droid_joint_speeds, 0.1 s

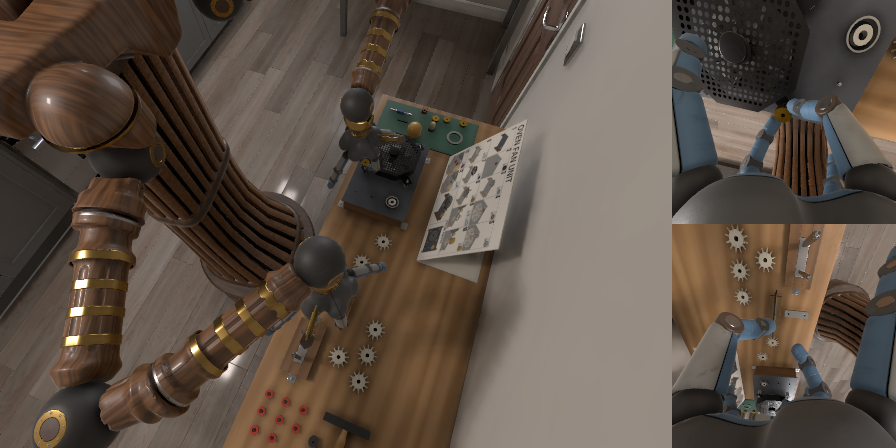R joints 80 85 -84 131 90 -97 -81, 494 -381 1136, 0 0 -100, -67 75 0, 40, tips 0 -30 179, 144 0 159, 0 30 179, -146 0 157. L joints 33 97 -112 130 -105 76 56, 501 96 1002, 11 11 -99, 73 -68 0, 21, tips 0 20 179, 126 0 171, 0 -21 179, -133 0 168. Torso joints 422. Base. Camera 564 -538 1938, -10 39 -91, 98 22 -2

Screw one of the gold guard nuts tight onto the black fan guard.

[0.00, 0.00, 0.00, 0.00, 0.00, 0.00, 0.00, 0.79, 0.000, 0.000, 0.000, 0.000, 0.000, 0.000, 0.000, 0.000, 0.000, 0.000, 0.000, 0.000, -0.02, -0.03, -0.03, -0.01, -0.04, 0.00, 0.03, 0.97, 0.000, 0.000, 0.000, 0.000, 0.000, 0.000, 0.000, 0.000, 0.000, 0.000, 0.000, 0.000, 0.000, 0.000, 0.000, 0.00]
